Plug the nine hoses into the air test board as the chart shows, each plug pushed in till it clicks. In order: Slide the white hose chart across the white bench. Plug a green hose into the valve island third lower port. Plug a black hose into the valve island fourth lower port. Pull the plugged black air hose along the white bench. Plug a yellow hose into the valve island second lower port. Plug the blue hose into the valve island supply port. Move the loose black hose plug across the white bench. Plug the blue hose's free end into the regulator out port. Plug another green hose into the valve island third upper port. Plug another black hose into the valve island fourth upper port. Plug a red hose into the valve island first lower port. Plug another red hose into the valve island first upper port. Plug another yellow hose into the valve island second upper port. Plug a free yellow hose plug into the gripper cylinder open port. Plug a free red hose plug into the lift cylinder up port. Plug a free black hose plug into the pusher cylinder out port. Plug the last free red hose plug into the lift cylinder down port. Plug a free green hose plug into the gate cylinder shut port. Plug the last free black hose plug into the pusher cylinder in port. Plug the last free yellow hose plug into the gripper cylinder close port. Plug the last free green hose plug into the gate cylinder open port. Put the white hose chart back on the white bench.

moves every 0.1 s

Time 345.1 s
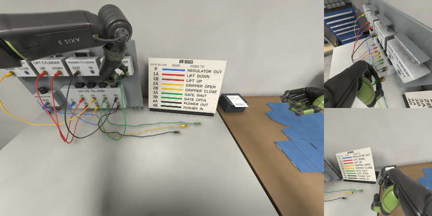C542 R608566324422561514517500598015t517525606i517568607m506543574r490540566l479539559e633564224 L460558359525587542596472501001t519466606i519445608m507454562r490457556l478458551e414516292

hold
hold
L499500503
L499502507
L499505510
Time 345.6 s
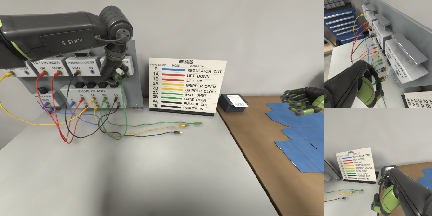C542 R608566325422561514517500598015t517525606i517568607m506543574r490540566l479539559e633564224 L460559362525587542596472501001t519466606i519445608m507454562r490457556l478458551e414516292

L499505511
L499504511
L499504510
L499502508
L499500507
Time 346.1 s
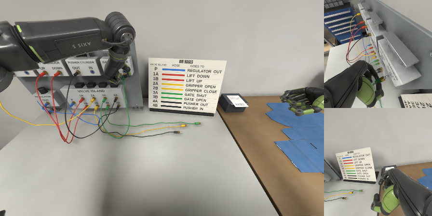C542 R607566324422561514517500598015t517525606i517568607m506543574r490540566l479539559e633564223 L460561368525588541596472501001t519466606i519445608m507454562r490457556l478458551e417519295

L499499507
L499499506
L499498504
L498497502
L497494502t502488494i503512493m500501500l501500500
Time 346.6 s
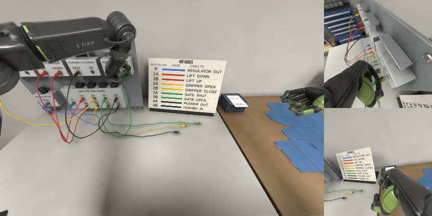C541 R607566325422561514517500598015t517525606i517568607m506543574r490540566l479539559e633564224 L460561370525588541596472501001t518465606i519445608m507454562r490457556l478458551e419519297

L497492502t502486493i503514491
L498493502t503484491i504516489
L498496503t503482489i504518487
L499497503t503480487i505520485
Lt503479487
